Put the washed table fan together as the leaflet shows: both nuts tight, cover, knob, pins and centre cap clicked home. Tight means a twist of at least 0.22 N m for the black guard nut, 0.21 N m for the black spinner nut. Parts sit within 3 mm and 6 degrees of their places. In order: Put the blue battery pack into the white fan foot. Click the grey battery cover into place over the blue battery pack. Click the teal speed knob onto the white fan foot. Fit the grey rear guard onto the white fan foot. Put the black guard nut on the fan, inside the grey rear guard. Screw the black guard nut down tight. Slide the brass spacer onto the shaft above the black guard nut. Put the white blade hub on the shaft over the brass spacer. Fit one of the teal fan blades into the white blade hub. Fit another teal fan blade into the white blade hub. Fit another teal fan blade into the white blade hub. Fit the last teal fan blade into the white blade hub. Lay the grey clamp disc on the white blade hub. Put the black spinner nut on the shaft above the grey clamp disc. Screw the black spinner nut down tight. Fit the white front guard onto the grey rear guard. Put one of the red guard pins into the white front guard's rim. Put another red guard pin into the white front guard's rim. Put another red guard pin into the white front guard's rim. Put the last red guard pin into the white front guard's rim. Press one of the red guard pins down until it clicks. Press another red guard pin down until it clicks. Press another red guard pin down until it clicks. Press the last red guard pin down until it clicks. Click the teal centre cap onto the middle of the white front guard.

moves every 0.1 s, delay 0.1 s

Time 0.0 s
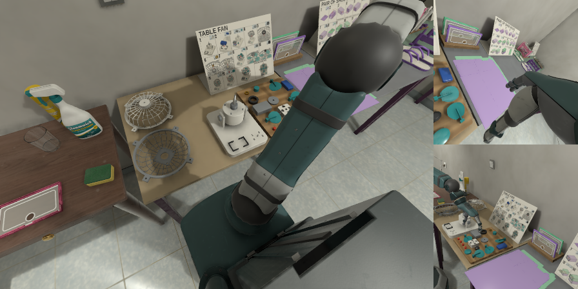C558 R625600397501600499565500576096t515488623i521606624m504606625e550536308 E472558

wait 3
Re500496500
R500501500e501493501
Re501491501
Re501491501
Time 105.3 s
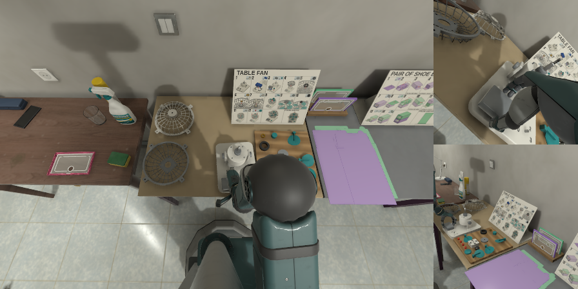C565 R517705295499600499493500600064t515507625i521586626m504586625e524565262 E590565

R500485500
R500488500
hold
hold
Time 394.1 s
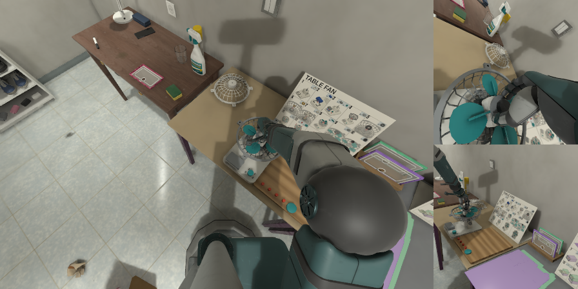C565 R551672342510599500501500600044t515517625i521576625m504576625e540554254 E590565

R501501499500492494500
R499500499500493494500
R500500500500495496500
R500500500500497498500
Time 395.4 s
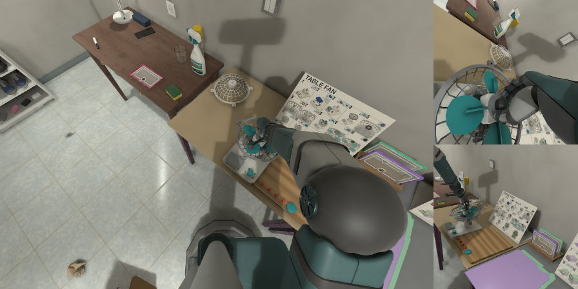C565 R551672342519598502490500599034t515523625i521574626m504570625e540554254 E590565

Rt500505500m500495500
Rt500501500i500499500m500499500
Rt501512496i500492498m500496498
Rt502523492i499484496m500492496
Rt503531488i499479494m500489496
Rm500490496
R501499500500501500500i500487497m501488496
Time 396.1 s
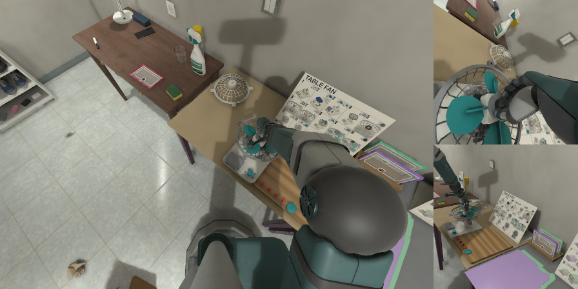C565 R551672342519598502490500599023t515529624i521567624m504567625e540554254 E590565

R501499501500503502500t503528489
R502499501500505503500
R502499501500506504500t502526491i499490498m500489496
R502499501500507505500t503529489i499488496m500488495
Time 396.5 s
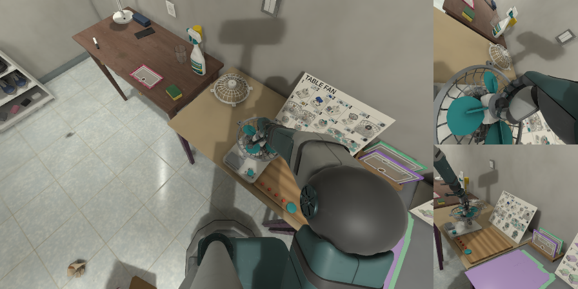C565 R551672342516599502493500600022t515529624i522566624m505567625e540554254 E590565

R502499500500507505500
R503499500500507505500
R503499500500508505500
R502499500500507505500
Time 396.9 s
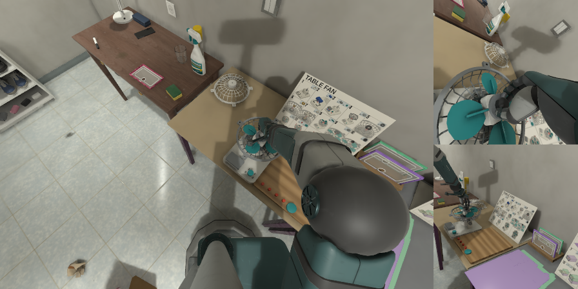C565 R551672342509600501503499600022t515529624i522566624m504567625e540554254 E590565

R502499500500506504500
R502499500500504503500
hold
hold
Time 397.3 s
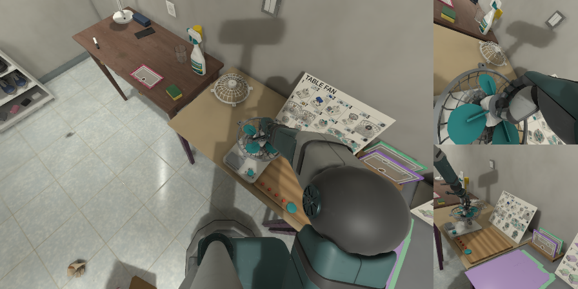C565 R552672342504600500511499599022t514529624i522565624m504567625e541554254 E590565

R502499500500502502500
R502499500500504503500
R502499500500505504500
R502499500500506504500t506529489
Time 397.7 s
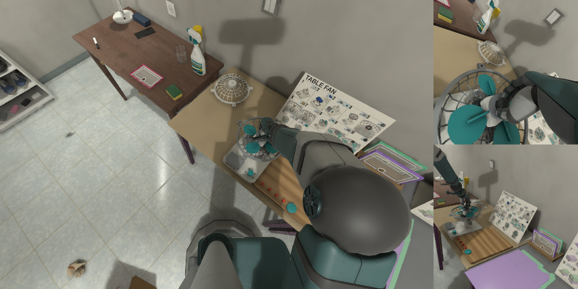C565 R552672342502600500514499599022t514529624i522565624m504567625e541554254 E590565

R502499500501506504500
R502499500501505503500
R502499500500503502500
hold
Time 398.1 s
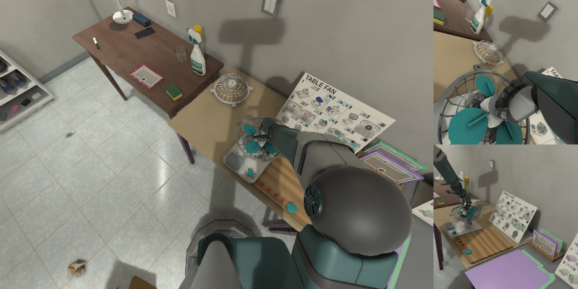C565 R552672342497600502521499598022t515529624i522566624m504567625e541554254 E590565

hold
R502499500500502501500
R502499500501504503500
R502499500501506504500
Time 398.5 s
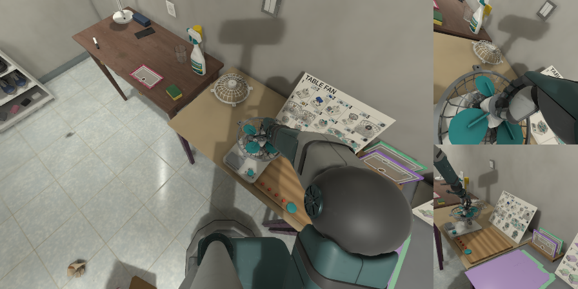C565 R552672342496600502523500597022t515529624i522565624m504567624e541554254 E590565

R502499499501506504500
R502499499501506504500
R502499500501505503500
R502499500500503502500
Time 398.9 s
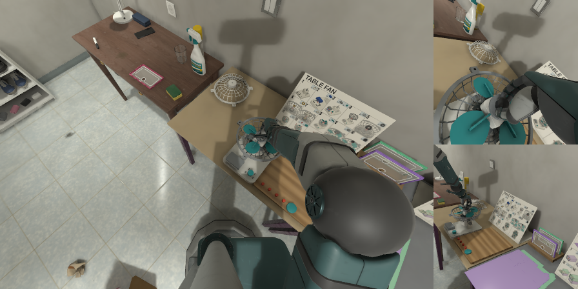C565 R552672342491599504530499595022t515529624i522566624m504567624e542554254 E590565

hold
hold
R502499500501502502500
R502499500501504503500
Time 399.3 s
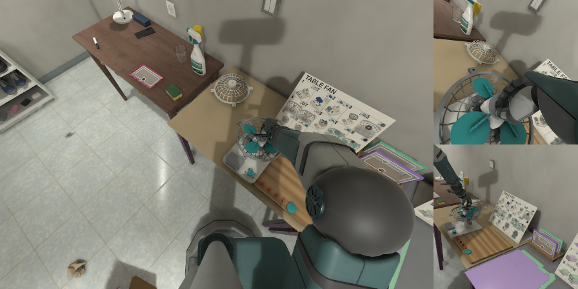C565 R552672342489599504532500595022t515529624i522566624m504567624e542554254 E590565

R502499499501506504500
R502499499502507505500
R502499499502506504500
R502499499501505503500t507529488i498488496m500488497
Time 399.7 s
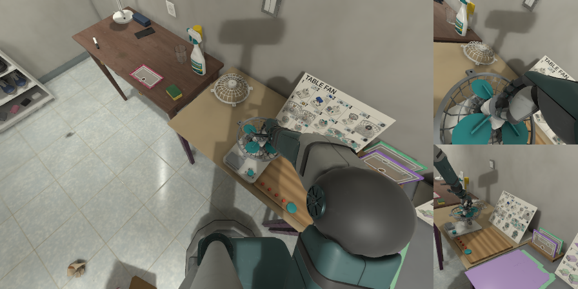C565 R552672342485599507538499592022t514529624i522566624m504567624e542554253 E590565

hold
hold
R502499499500502502500
R502499499500503502500
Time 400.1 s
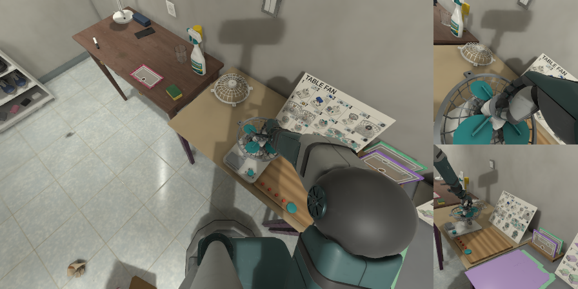C565 R552672342483598509541499591023t514529624i522566624m504567624e542554253 E590565

R502499499501504503500
hold
R502499499500503502500
hold
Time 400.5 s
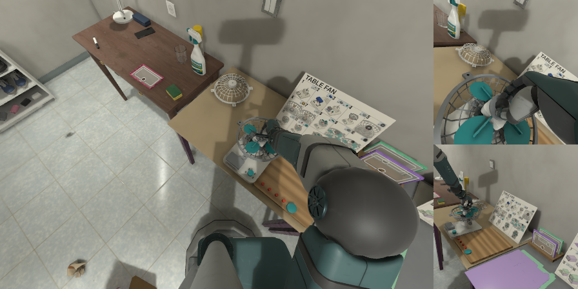C565 R552672342481598511544499590023t514529624i522566624m504567624e542554253 E590565

Rt508530488
hold
Rt506523492i499490497m500491498
Rt502508498i499497499m500497500
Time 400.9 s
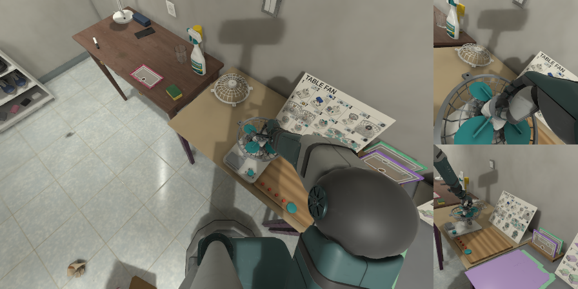C565 R552672342481598511545499589023t515529624i522566624m504567624e542554253 E590565

Rt499499500i500501500m500501500
Rt500497500i500503500m500503500
R501500499t500496500i500505500m500505500
Rt500489499i500510500m500511500
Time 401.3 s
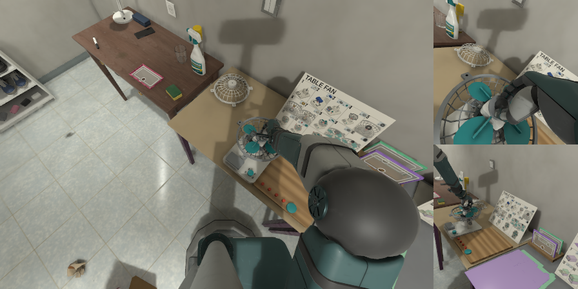C565 R552672342480597511545499589028t515526624i522568625m504568624e542554253 E590565

R499500500t500489500m500509501
Rt500494500i499504501m500507501
Rm500500501
Rt501501500
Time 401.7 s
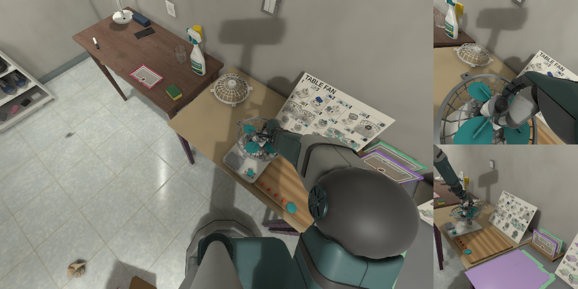C565 R552672342480597511546500589047t515516624i522578625m504578625e542554253 E590565

Ri500499500m500498500
Rt500501500
hold
R501500500
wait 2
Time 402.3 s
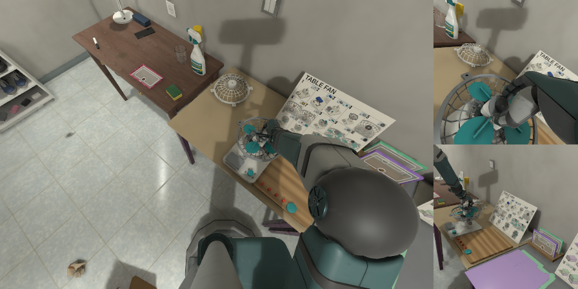C565 R552672342480597511546500589045t515517624i521576626m504577625e542554253 E590565

hold
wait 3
R499500500499497498500
R499499500499493495500
R499499500498489492500
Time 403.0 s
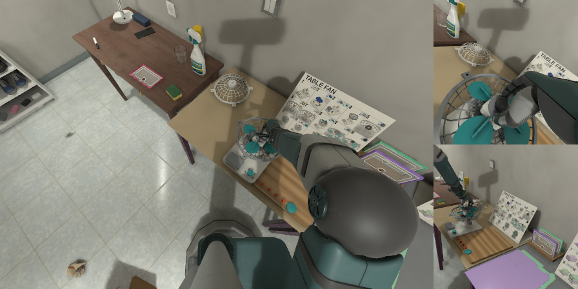C565 R552672342482598509543499590044t515517624i521576626m504577625e542554253 E590565

R498499500497486490500
R498500500497485489500
R498500500497485489500
R498500501497484489500
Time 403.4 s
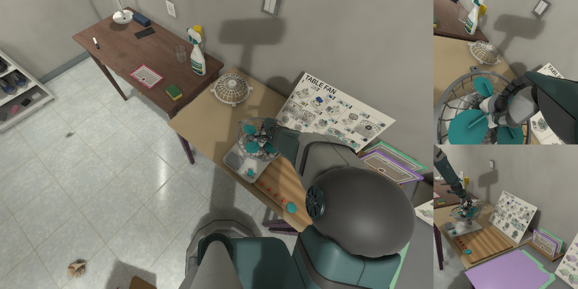C565 R552672342495600503524498597044t515517624i521576626m504577625e542554254 E590565

R497500501498484489500
R497500500498484489500
R497500499499485489500
R498500499500488491500
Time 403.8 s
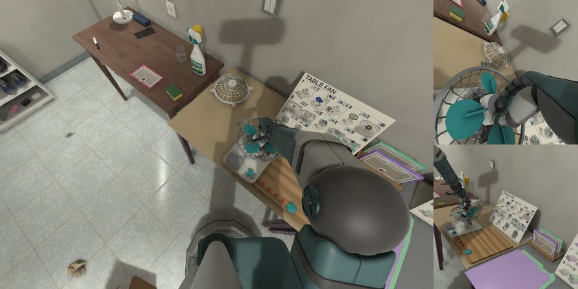C565 R552672342512599501500499600044t515517624i521576626m504577625e540554254 E590565

R499500499500492494500
R500500500500496497500
hold
hold
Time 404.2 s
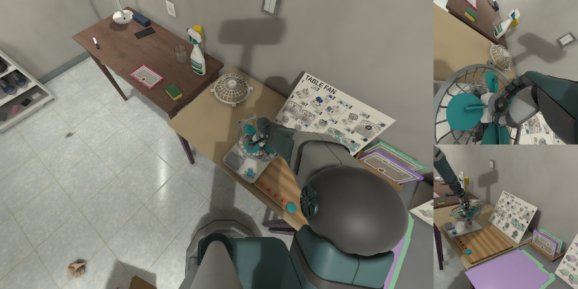C565 R552672342519598502490500599044t515517624i521576626m504577625e540554254 E590565

hold
Rt500504500i500494500m500495500
hold
Rt500504500i500494500m500495500
Rt500504500i500499500m500495500
R500500499m500495500
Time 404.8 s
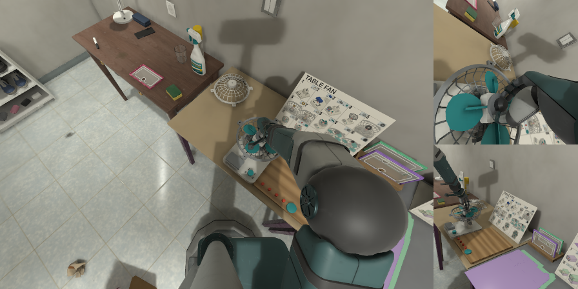C565 R552672342519598502490500599037t515521624i521572626m504572625e540554254 E590565

Rt500504500m500495500
Rt500504500m500495500
Rt500504500m500499500
Rt500504500m500501500
Rt501509498i500491498m500496498
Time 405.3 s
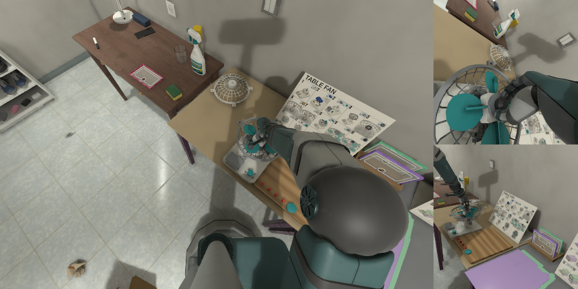C565 R552672342519598502490500599030t515525624i521573626m504567626e540554254 E590565

Rt502520494i499484496m500491497
Rt503529489i499478493m500487495
R500500500500501501500i499485495
R500499500500503502500t503529489i500484495m501487495
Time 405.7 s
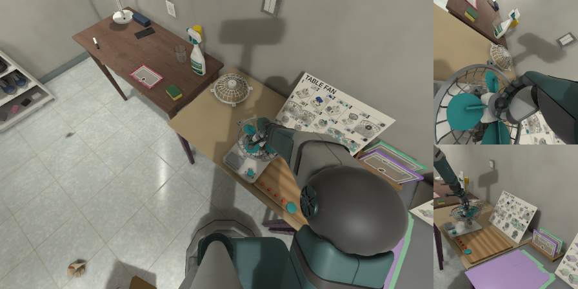C565 R552672342519598502490500599023t515528624i521566624m503566625e540554254 E590565

R501499501500504503500
R501499501500506504500
R501499501500507505500
R501499501500508506500
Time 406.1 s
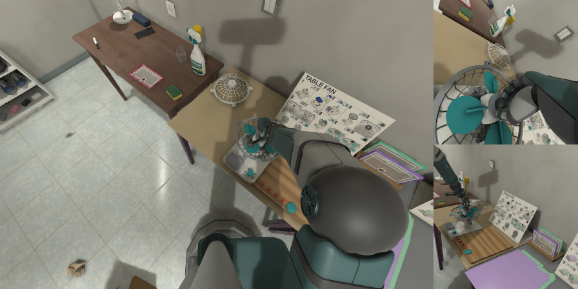C565 R551672342514599501497499600023t513528624i522566624m504565625e540554254 E590565

R501499500500508506500
R501499500500507505500t507529489i499486496
R501499500500507505500
R501499500500506504500
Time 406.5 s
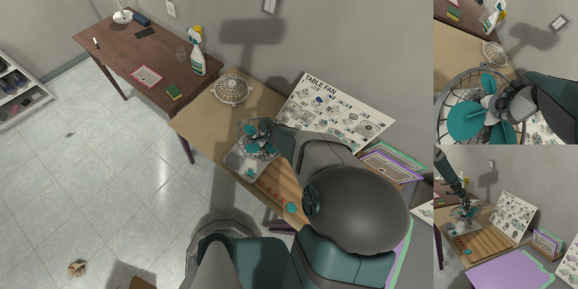C565 R551672342506600500507500600022t511528624i522565624m504566625e540554254 E590565

R501499500500504503500
Rt510529488i498486495
hold
hold
R501499500500502501500
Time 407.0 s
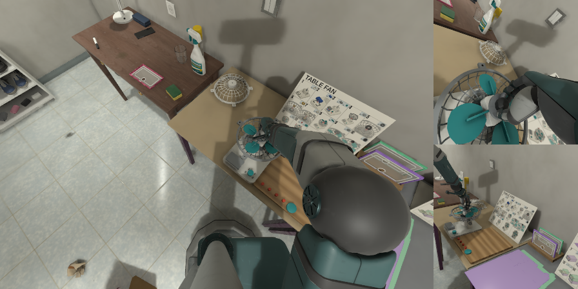C565 R551672342503600499512500599022t511528624i522565625m504566625e541554254 E590565

R502499500501504503500t511530488
R502499500501507504500
R502499500501508505500
R502499500501508505500
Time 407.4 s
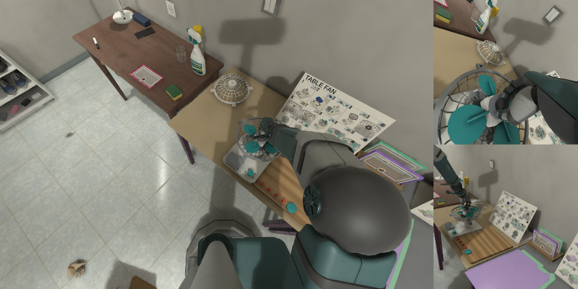C565 R551672342500600500517500599023t512528624i522565625m504566625e541554254 E590565

R503499499501508505500
R503499499501508505500
R503499499501508505500t510529489
R503499499501507505500
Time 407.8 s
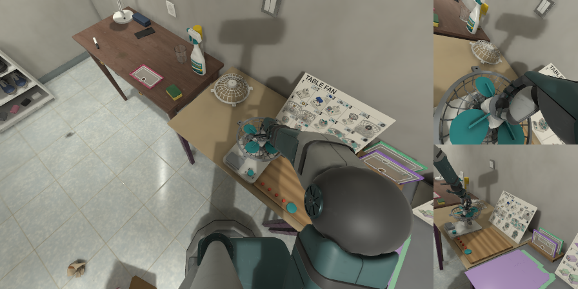C565 R552672342492600502527500596022t514528623i521564624m504566625e541554254 E590565

R502499499501506504500
R502499499
hold
hold
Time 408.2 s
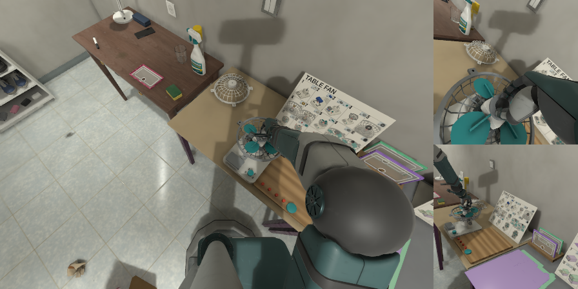C565 R552672342488599504533500594022t514528624i522564624m504566624e542554254 E590565

R502499499501503502500
R502499499501504503500
R502499499501506504500
R503499499501507505500
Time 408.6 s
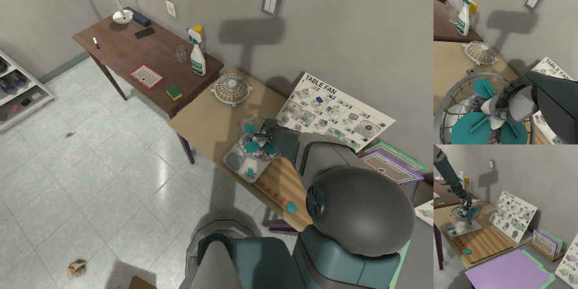C565 R552672342487599506536500593022t515528624i522564624m504566624e542554254 E590565

R503499498502506504500
R502499498501505503500
hold
R502499499500502502500
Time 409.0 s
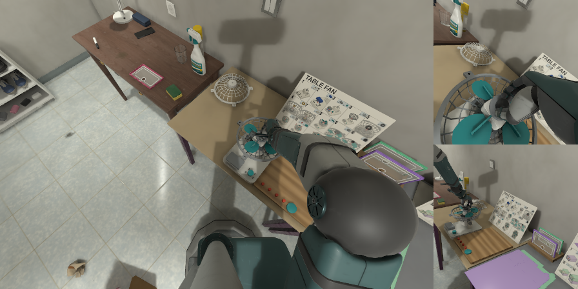C565 R552672342482598509542500591022t515528624i522565625m504565624e542554253 E590565

hold
hold
R502499499500502502500
R502499499500503502500
